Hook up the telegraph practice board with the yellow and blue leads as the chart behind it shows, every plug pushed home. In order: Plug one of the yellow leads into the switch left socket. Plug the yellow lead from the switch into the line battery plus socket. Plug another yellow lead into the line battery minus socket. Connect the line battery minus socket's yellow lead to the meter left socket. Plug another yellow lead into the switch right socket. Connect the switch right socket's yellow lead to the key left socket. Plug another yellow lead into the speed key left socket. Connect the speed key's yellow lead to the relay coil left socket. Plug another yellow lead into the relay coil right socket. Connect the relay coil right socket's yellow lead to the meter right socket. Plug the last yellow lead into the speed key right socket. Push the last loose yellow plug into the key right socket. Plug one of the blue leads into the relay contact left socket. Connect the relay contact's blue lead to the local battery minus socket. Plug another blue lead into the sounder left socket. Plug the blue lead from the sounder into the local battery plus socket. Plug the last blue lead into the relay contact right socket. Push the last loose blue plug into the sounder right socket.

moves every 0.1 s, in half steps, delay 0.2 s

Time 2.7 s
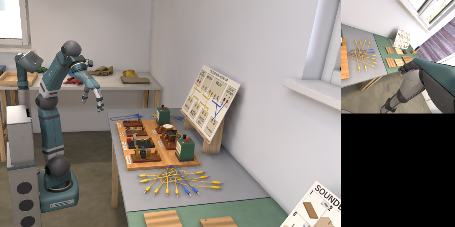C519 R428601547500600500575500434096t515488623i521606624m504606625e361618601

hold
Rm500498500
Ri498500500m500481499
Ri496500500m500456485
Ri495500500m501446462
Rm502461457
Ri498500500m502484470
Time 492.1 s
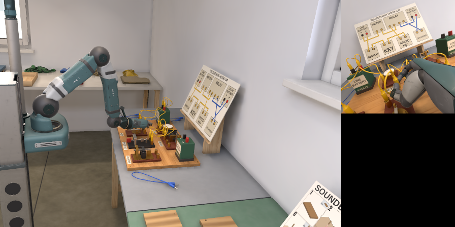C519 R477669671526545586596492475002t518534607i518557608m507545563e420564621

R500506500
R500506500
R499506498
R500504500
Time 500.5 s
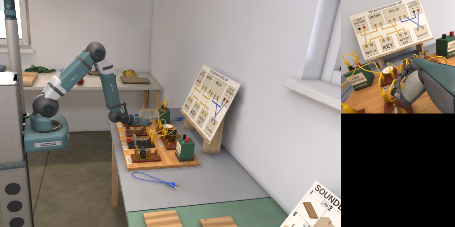C519 R477668671521553582597499475000t518538605i519552608m506544567e416559619

R498524501
R498528501
R497526499
hold
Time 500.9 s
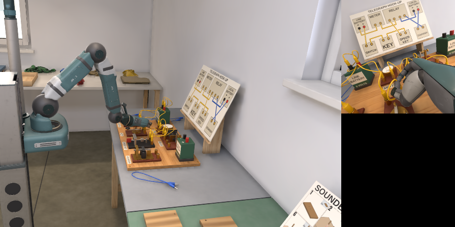C519 R477669671521552583597499475000t519538605i519551607m506544569e417560619

Rt498506499i501493496
hold
Rt499507498i502492496
R498522501
R498522501t499508497i501491495
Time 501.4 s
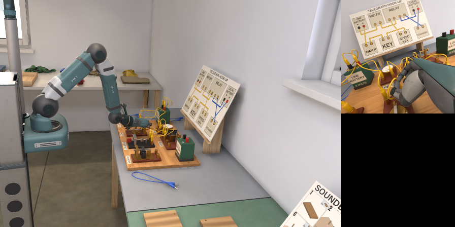C519 R476669671521552582597499475000t520537605i519552608m506544569e417560620

R500518500
R499516498500500500500t498509496i498490494m500500499
hold
R496518497t498510496i501489493
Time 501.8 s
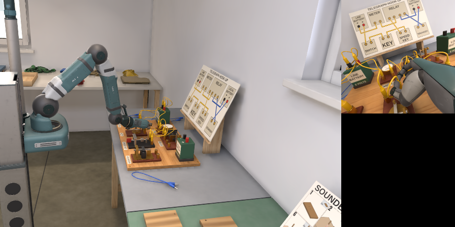C519 R477671672521553582597499475000t520538605i520552608m506544569e418561620

Rt498511496i501488493
Rt499512495m500500499
Ri502487492
R497520499
Rt499513494i502486491
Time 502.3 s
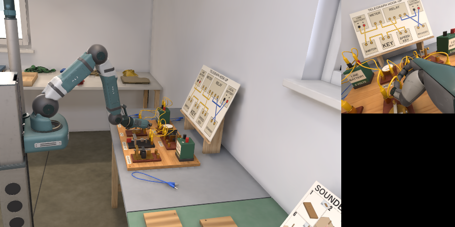C519 R477671672521553582597499476000t520538605i520552608m506544568e418562620

R496522500
R496524500t500514493i503486491m500500499
hold
Rt499515492
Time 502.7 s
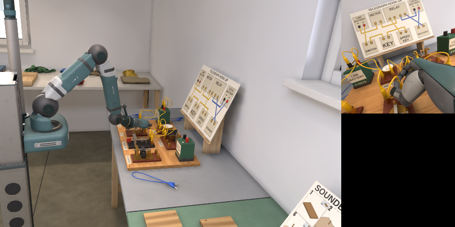C519 R477671672521553582597499476000t521538605i520551607m506544568e418562621

Ri503486491
Rt499516491m500500499
hold
R491516496t499517490i503486491
R491506496
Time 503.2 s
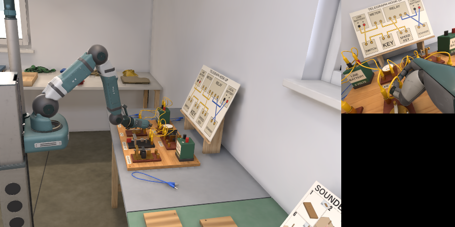C519 R477671672521553582597499476000t522539606i520549606m506544566e418562621

R493502495t498517489i503485490
R493502495t499518488i504484488m500501499
hold
Rt499519487i504483486
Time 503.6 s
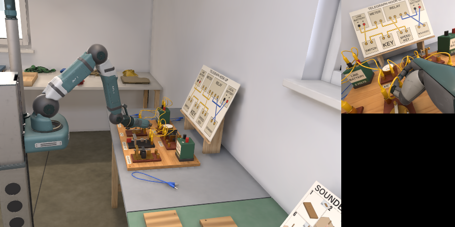C519 R477671672521553582597500476000t522540606i520549607m506544566e417561620

Rt499520486
R499500498500500500500i504482485
Rt499521485m500500499
Ri505481484
Rt500522484i505480483
R499500498t500522483
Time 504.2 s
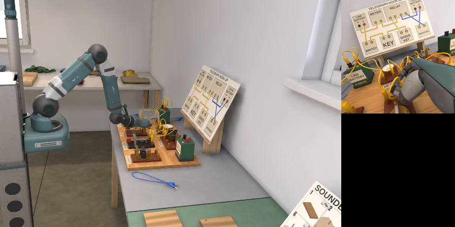C519 R477671673521553582597499476000t522541606i520549607m506545564e417561620

Ri505480482m500500499
R499500498t500523482i505479481
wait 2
Rt499515489i503488489m500500502
Rt497501497i500503497m500499507
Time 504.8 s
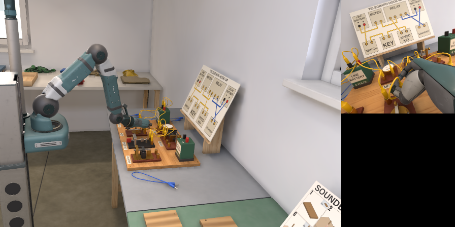C519 R477671673521553582597499476000t522541607i520549607m507545563e417561620

Rt496491500i498514500m500500507
Rt495489501i498514501m500500504
Rt496489501m500500502
Rt497493500m500500502
Rt499498499
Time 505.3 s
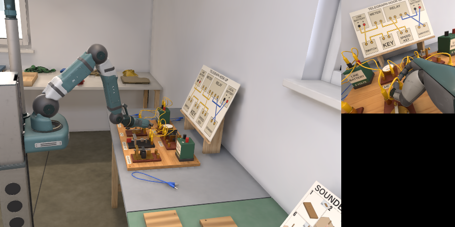C519 R477671672521553582597500476004t519533607i518560607m507544570e417561620

Rt500502500m500500502
Rt501503500
Rm500500502
R498496496
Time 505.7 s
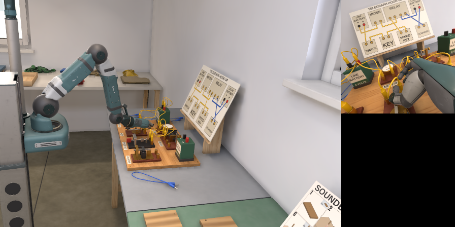C519 R477671672521553582597500476011t517528606i518564608m507544572e417561620

R493490492
R496486493
R500486496
R499492498501500502500
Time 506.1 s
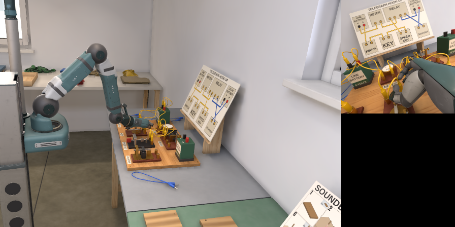C519 R476670672521553582597500476009t517530607i518564608m507544574e417560620

hold
R500500500500500500500
hold
Rt500504500i500495500
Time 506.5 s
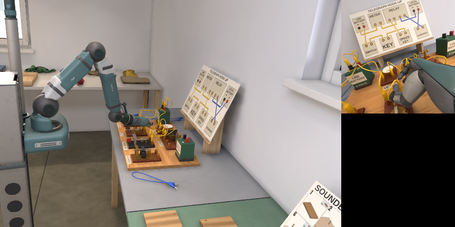C519 R476668671521553582597500475009t517530607i518564608m507544574e415558619

hold
Ri501495500
Rt500502500i501495500
Rt500502500i501495500
Rt500502500i500495500
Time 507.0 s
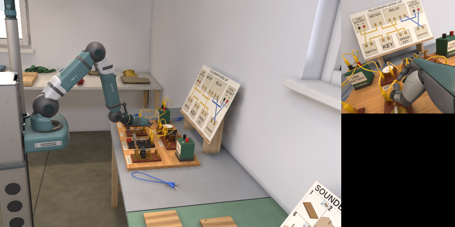C519 R476668671521553582597500475002t517534607i518558608m507544574e415559619

Rt500503500i500495500
Rt500503500i500495499
Rt500503500i500499500
Rt500505499
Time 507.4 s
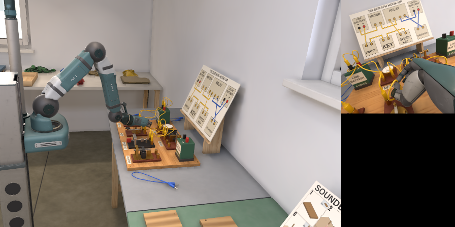C519 R476668671521553582597500475000t517536607i519553609m507544574e415559619

R500500500t501504497i501495497
Rt500504497m500500498
Ri501494497
hold
R500504500m500500499
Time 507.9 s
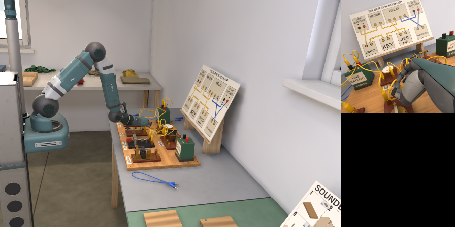C519 R476668671521553582597500475000t518538607i519552608m507544573e415558619

R500506500t500504498
R500510500
R498514501
R498518501
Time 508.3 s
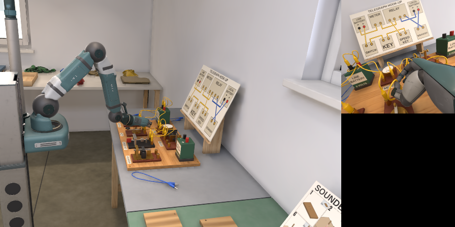C519 R477668671521553582597500475000t518537606i519552608m507544572e416559619

R497522499
R497524499
R497528499
Rt499505499i501495498m500500499
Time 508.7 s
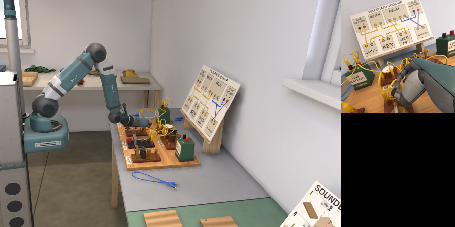C519 R477669671521552582597499475000t519537605i519551607m507544572e416560619

Rt499506498i501493496
hold
Rt500508497i502492496m500500499
R496512497
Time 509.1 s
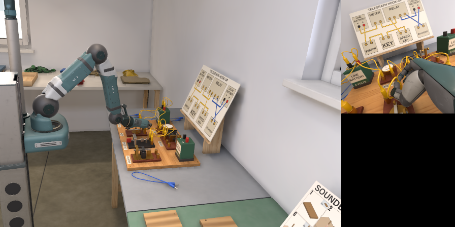C519 R477671672521553582597499476000t519537606i519552608m507544571e417561620

R497514499t499509496i501491495
R498514501
R498514501
R497518499t499509495i502490493m500500499
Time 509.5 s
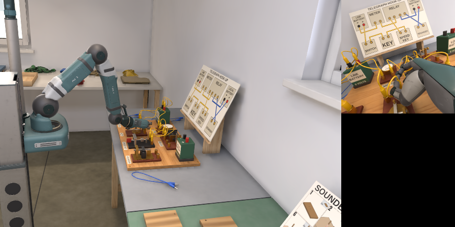C519 R476671672521553582597499476000t520538606i521552609m507544570e418561620

R496522497
Rt499511495i502490494m500500498
R495522496
hold
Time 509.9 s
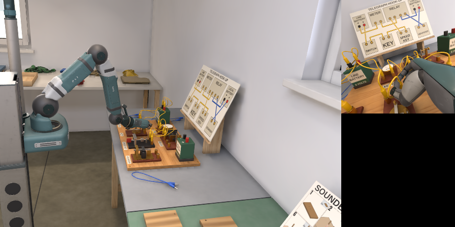C519 R477671672521553582597499476000t521538605i519551607m507544569e418562621

Rt499512494i502489494
hold
R494518497t498513493i502488492
R494510497
R494502497t499515493i503487492m500500499
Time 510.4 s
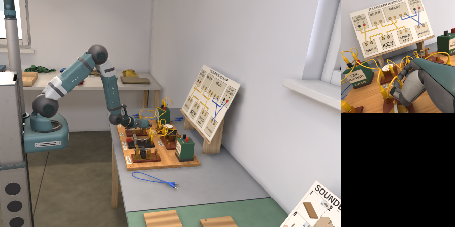C519 R477671672521553582597499476000t521538605i520550607m507544568e418562621

R494502497501500502500
Rt500515491i503486490
Rt500516490
Rt500517490i503485489m500500499
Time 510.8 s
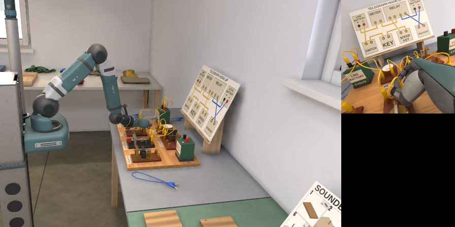C519 R477671672521553582597500476000t520538606i519550608m507544567e417561620

R501500497500500500500
R501500497t501518489i504485488
Rt501519488i504485488
Rt501519487i504484486m499500499
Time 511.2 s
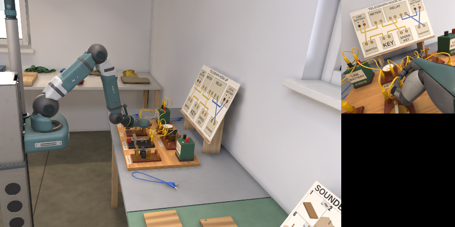C519 R477671673521554582597500476000t520540606i520548607m507544566e417561620

hold
Rt500514490i503490490m500500501
Rt498503497i500503497m500501504
Rt497493500i498514500m500500504
Rt497490501i498514501
Rt497490501i498512502m500500502
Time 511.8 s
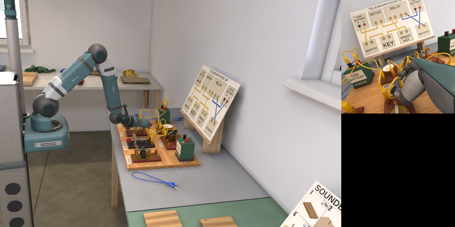C519 R477671673521553582597499476000t520539606i519551606m506544568e417561620

Rt498494500i499505501m500500502
Rt499498499i500501500m500500502
Rt500501499m500500502
R498500501t501502500m500500502
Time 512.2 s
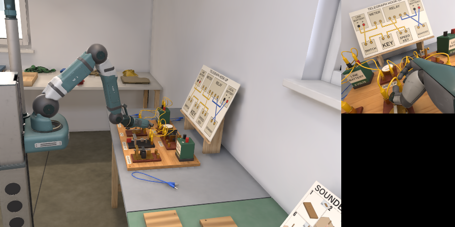C519 R477671672521553582597500476011t517528607i518564608m506544571e417561620

Rt501502500m500500502
R498496496
R497492495m500500501
R497488495
R500486496
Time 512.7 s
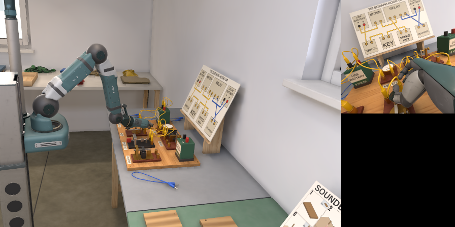C519 R477670672521553582597500476009t518530607i518564608m506544573e417561620

R501490497
hold
hold
Rt500504500i501495500
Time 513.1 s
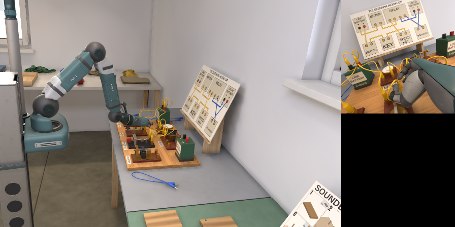C519 R476668671521553582597500476008t518531606i518564608m506544574e415559619

hold
Rt500504500i501495500
Ri500495500
Rt500502500i500495500
Rt500502500i500495500
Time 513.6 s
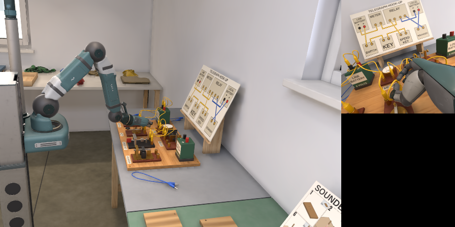C519 R476668671521553582597500476002t518534607i519559608m506544574e415558619

Rt500502500i501495500
Rt500503500i501495499
R500500500501500502500t500503500i500499500
Rt500505499i500500499
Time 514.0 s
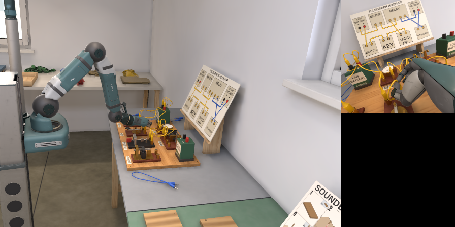C519 R476668671521553582597500476000t518537607i519553608m506544574e415558619

Rt500503497i501496497
Rt501509494i502489493m500500498
Rt501511493i502487492m500500497
Rm500500497
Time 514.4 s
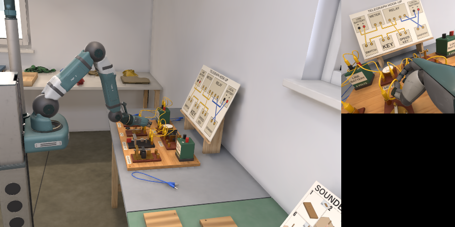C519 R476668671521553582597500475000t518538607i519554609m506544574e415558619

Rt500508496i501491495m500500497
Rt500505497i501494496m500500497
Rt499503498i500496498m500500497
Rm500500499
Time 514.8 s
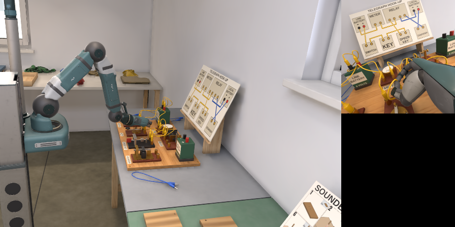C519 R476668671521553582597500475000t519538606i520552608m506544570e415558619

R500502500t500505498i500495497
R500506500i501494497
R500510500500500500500t500504498i501495498
R500514500i500496498m500500501
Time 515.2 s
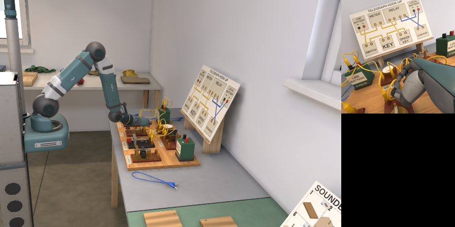C519 R476668671521553582597500475000t518537606i520552608m506544568e415559619

R500516500
R497520499m500500502
R497524499t499505498i500495498
R497526499
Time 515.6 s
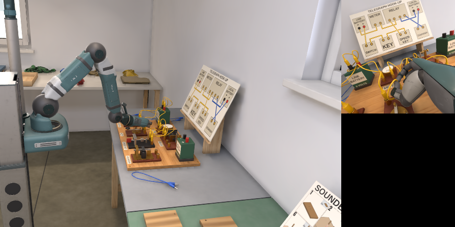C519 R477668671521553582597500475000t519537606i520552607m506544569e416559619

Rt499506498i501494497
Ri501493496
Rt500508497i502492496
hold
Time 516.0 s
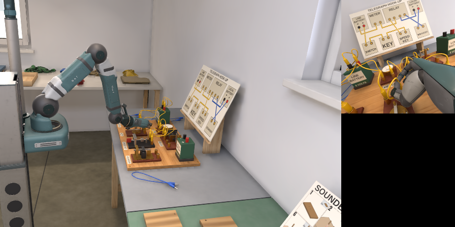C519 R477670672521553582597499475000t519537606i519553608m507544570e417561620

hold
R497512499t499509496i498492495m500500499
R498512501
R498514501t498509496i497491494
